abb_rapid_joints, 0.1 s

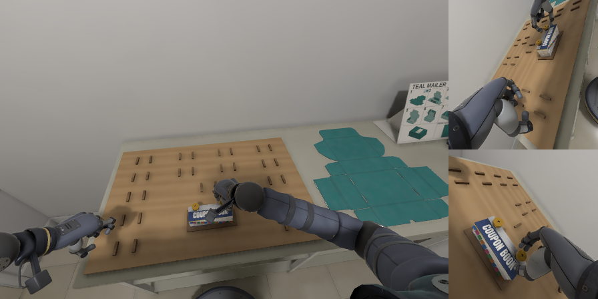R joints 27 31 -60 121 14 -78 44, 425 -49 951, 0 -1 -100, 92 40 -1, 35, tips 15 21 124, 23 72 126, 6 72 125, -10 39 64, -22 39 59. L joints 68 96 -106 130 65 -23 0, 339 318 986, 0 0 -100, -77 64 0, 18, tips 17 -24 106, 17 -70 108, 7 -44 74, -10 -41 66, -21 -39 60. Torso joints 839. Base. Camera 129 -12 1550, 67 -9 -73, -13 -99 0
T_ROB_R: MoveAbsJ [27.1,31.0,-59.9,121.0,14.3,-78.2,43.9], vmax, fine, tool0;
T_ROB_R: g_MoveTo 35.4;
T_ROB_R: Set_thumb [14.7,21.4,124.2];
T_ROB_R: Set_index [23.4,71.7,125.8];
T_ROB_R: Set_middle [6.3,71.7,125.2];
T_ROB_R: Set_ring [-9.9,38.9,63.8];
T_ROB_R: Set_little [-21.7,39.2,59.1];
T_ROB_L: MoveAbsJ [68.1,96.0,-105.7,129.9,65.5,-23.5,0.2], vmax, fine, tool0;
T_ROB_L: g_MoveTo 17.9;
T_ROB_L: Set_thumb [17.1,-24.0,106.2];
T_ROB_L: Set_index [17.0,-70.0,107.6];
T_ROB_L: Set_middle [6.5,-43.9,73.8];
T_ROB_L: Set_ring [-9.6,-40.5,65.6];
T_ROB_L: Set_little [-21.4,-38.7,59.6];
Set_torso [839.5];
Set_base [0.0,0.0,0.0];

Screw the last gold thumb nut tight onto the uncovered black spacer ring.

T_ROB_R: MoveAbsJ [34.4,38.0,-62.9,117.5,37.0,-62.2,18.4], vmax, fine, tool0;
T_ROB_R: Set_thumb [14.8,21.8,124.1];
T_ROB_R: Set_index [23.4,71.6,125.8];
T_ROB_R: Set_middle [6.3,71.4,125.2];
T_ROB_R: Set_ring [-9.9,39.3,64.6];
T_ROB_R: Set_little [-21.4,39.3,59.2];
T_ROB_L: MoveAbsJ [68.1,95.9,-105.7,129.9,65.5,-23.6,0.2], vmax, fine, tool0;
T_ROB_L: g_MoveTo 18.1;
T_ROB_L: Set_thumb [16.6,-23.8,106.3];
T_ROB_L: Set_index [17.0,-70.1,107.6];
T_ROB_L: Set_middle [6.5,-43.9,74.0];
T_ROB_L: Set_ring [-9.7,-40.4,65.6];
T_ROB_L: Set_little [-21.3,-38.7,59.6];
